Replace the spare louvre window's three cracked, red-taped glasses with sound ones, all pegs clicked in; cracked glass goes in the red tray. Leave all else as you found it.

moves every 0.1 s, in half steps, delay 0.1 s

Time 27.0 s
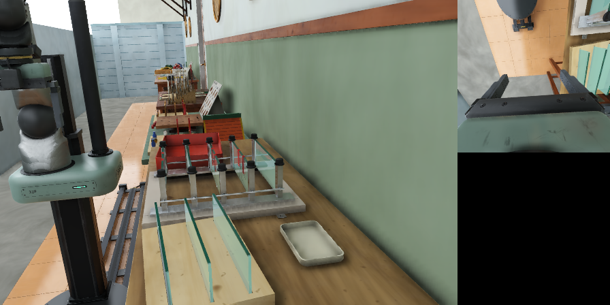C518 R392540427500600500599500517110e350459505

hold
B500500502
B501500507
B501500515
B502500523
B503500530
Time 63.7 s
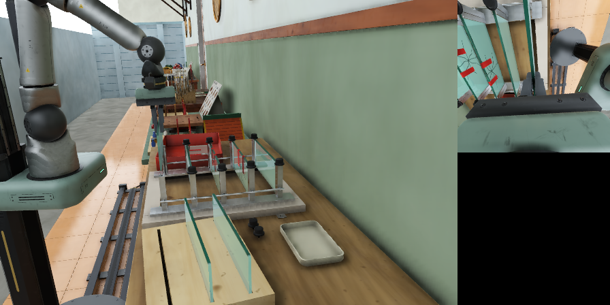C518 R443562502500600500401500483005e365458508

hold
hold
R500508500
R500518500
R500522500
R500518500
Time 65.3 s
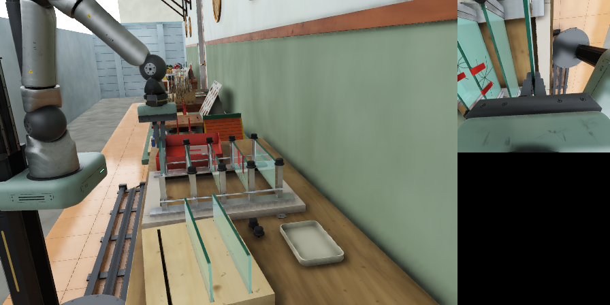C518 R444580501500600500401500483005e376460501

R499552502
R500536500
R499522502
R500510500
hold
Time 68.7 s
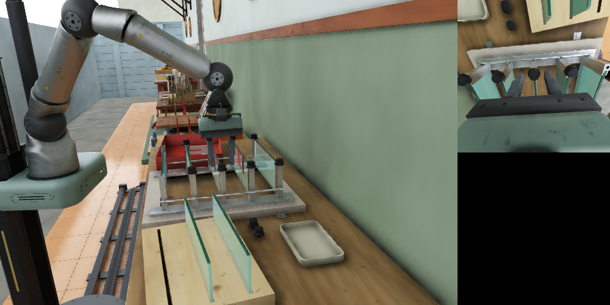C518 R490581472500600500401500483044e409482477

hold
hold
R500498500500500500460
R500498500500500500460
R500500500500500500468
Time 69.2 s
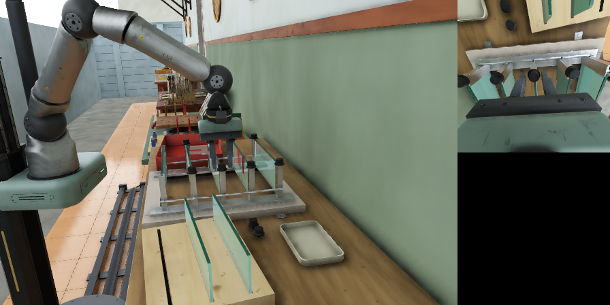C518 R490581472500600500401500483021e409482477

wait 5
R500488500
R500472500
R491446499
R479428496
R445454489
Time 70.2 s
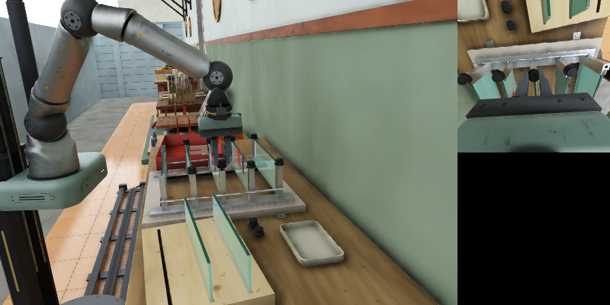C518 R488572472501600499401501483021e405478479

R417486485
R401494485
R400498482
R400502479
R402504483
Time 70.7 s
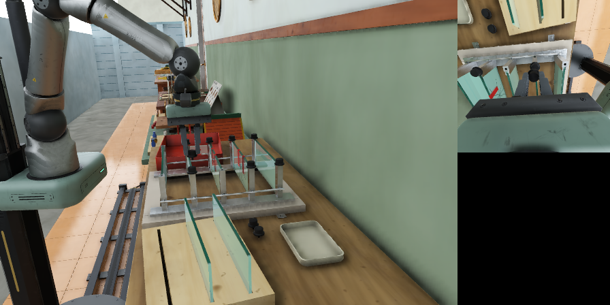C518 R465570467501600500401501483021e385466484

R425518488
R449532491
R474532493
R492524497
R500516500
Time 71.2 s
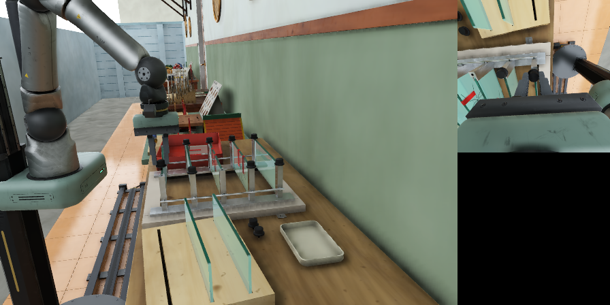C518 R450577465500600500401500483021e380464486

hold
R500502500
hold
hold
hold
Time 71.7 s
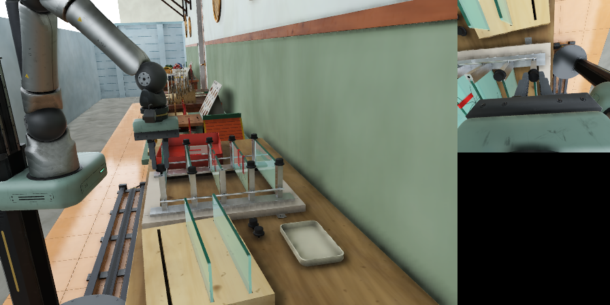C518 R450578465500600500401500483021e381464485

R500502500
R499506502
R499516502
R500524500
R500524500
R500526500
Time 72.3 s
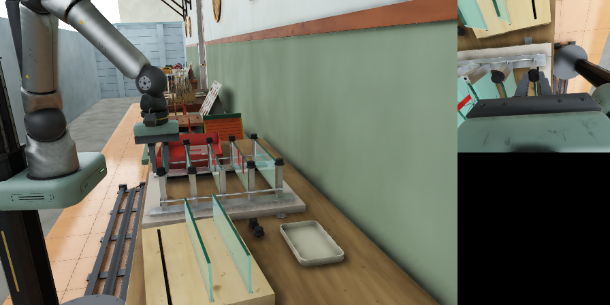C518 R450580465500600499401500483021e382465484

R500530500
R500528500
R500510500
R500496500
R500494500
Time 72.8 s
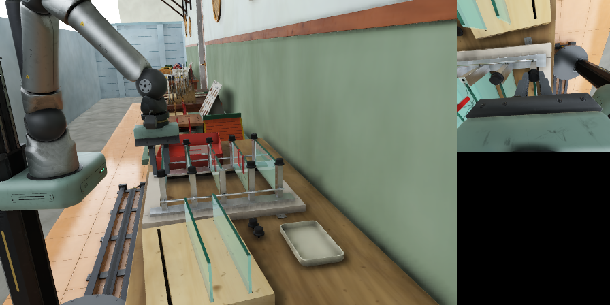C518 R450582465500600499401500483021e382465484

hold
hold
R500500500
hold
hold
hold
R500500500500500500524
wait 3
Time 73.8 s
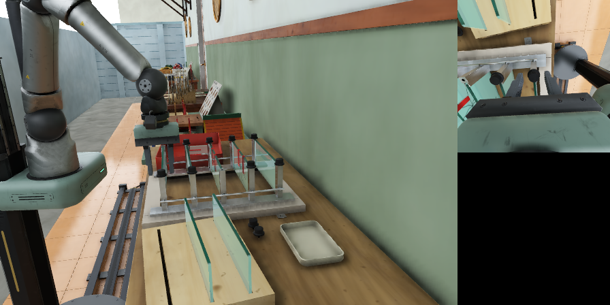C518 R450582465500600499401500483045e382465484

R501490503
R501462506
R507448523
R519460557
R531478586502500501500
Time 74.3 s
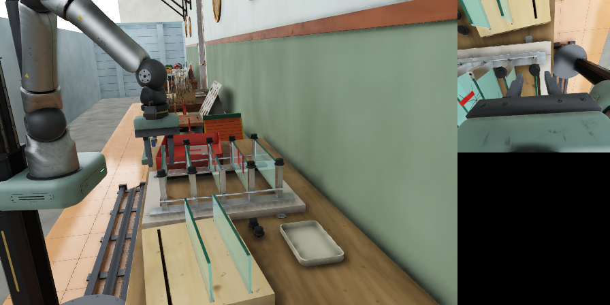C518 R452573471500600499401500483045e379463489

R534492597
R532498598
R532500598
R534502600
R535502598
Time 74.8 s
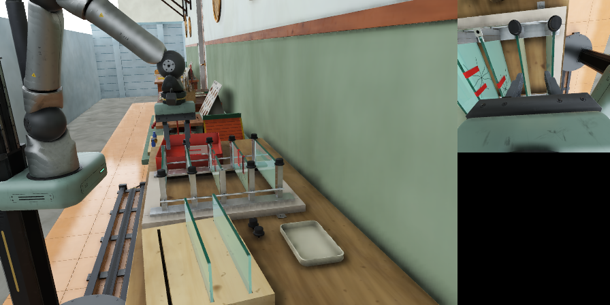C518 R460572496500600500401500483045e386464494

R534500597
R532500598
R532500598
R535500598
R534502597
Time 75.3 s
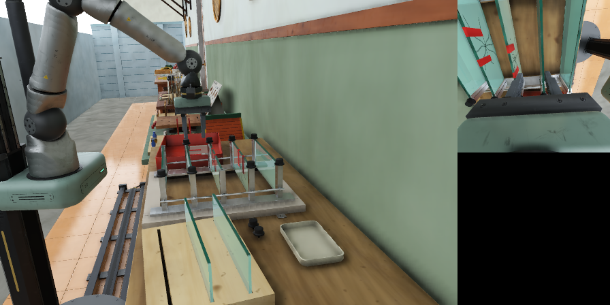C518 R470572523500600500401500483045e397468500

R533504594
R528512584
R519530559
R512542534
R506538513
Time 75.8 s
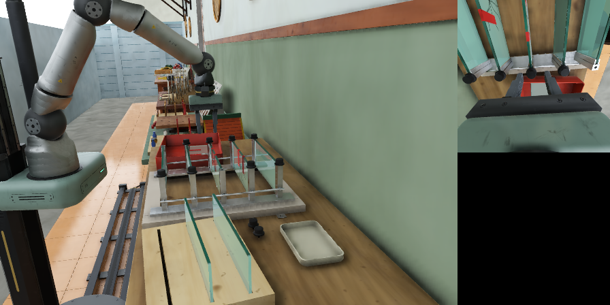C518 R477577544500600500401500483045e409474506

R501528503
hold
R499504497
R501500498500500500460
R500500500500500500460
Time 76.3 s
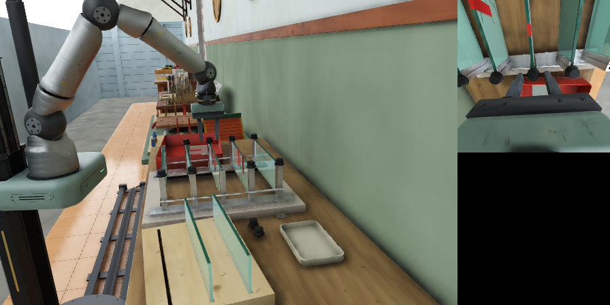C518 R478582545500600500401500483042e411476506

R500500500500500500473
hold
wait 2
R500486500
R497472501
R491446499
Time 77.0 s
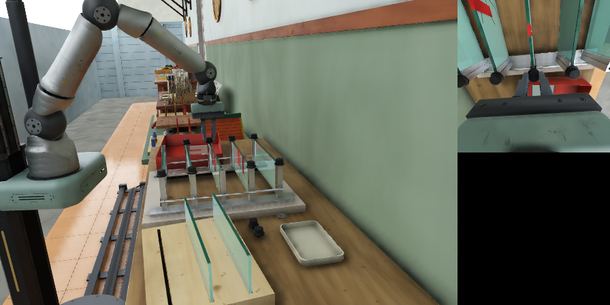C518 R478581545499600500401499483021e410475506

R476434497
R447460490
R417484485
R402492483
R400498482
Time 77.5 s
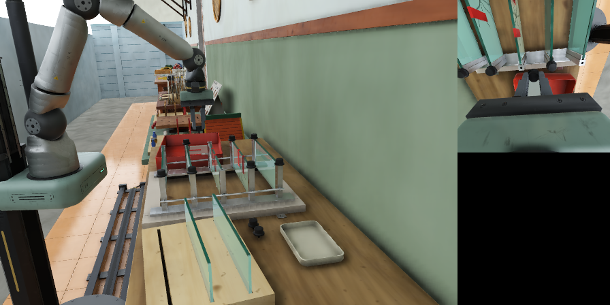C518 R461570542500600500401500483021e392465506

R400502482
R402504483
R423518487
R450532490
R477534495
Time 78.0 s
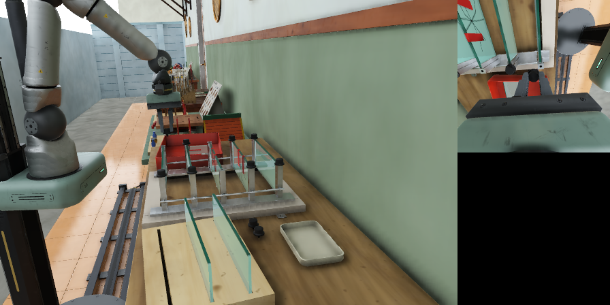C518 R439573539500600500401500483021e373459510

R491524499
R499514502
R500508500
hold
hold
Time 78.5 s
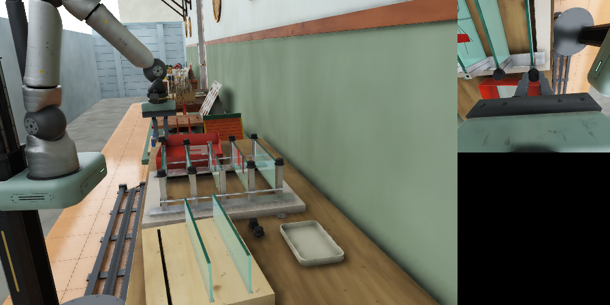C518 R437578538500600500401500483021e375459510

hold
R502502501
R503506499
R501516498
R500522500
R499522502
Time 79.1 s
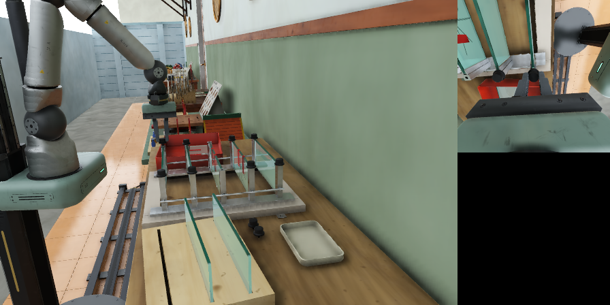C518 R437580538500600500401500483021e378460509

R500522500
R500526500
hold
R500508500
R500498500
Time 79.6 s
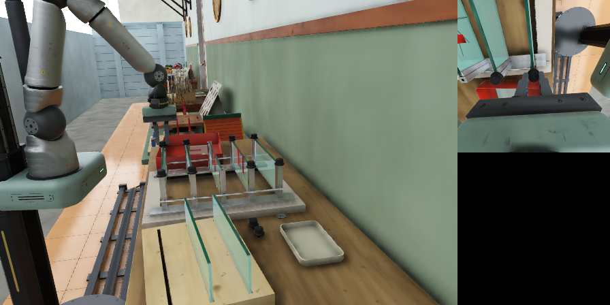C518 R437582538500600500401500484021e379460509

R500496500
hold
hold
R500500500
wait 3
R500500500500500500524
hold
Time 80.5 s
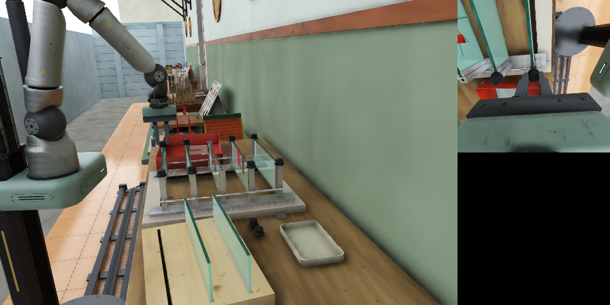C518 R437582538500600500401500483032e379460509

hold
hold
R501490498
R505464496
R519448488
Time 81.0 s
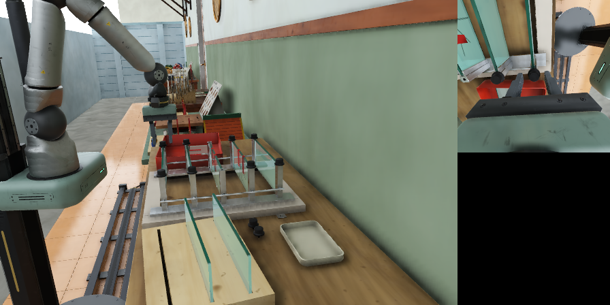C518 R438576538500600500401500483045e376460509

R550458470
R576478451
R587492444
R589498445
R589502445
